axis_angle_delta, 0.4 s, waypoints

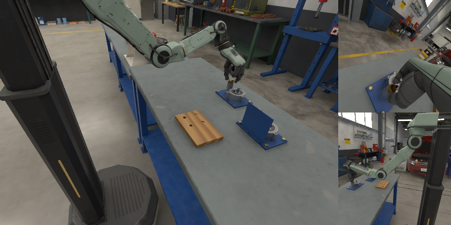R 752 8 99, -1 0 -100, 47 -88 0, 18, tips 19 31 148, 20 81 150, 8 53 77, -14 51 69. Base. Camera 112 -688 518, 30 75 -60, 93 -36 1

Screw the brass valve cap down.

position: 0.0 0.0 -0.1; rotation: 0.01 -0.01 1.00 33.9; thumb: 0.0 -0.1 0.0; index: 0.0 0.0 0.0; middle: 0.0 -0.1 0.8; ring: 0.0 -0.2 0.9
base: 0.0 0.0 0.0
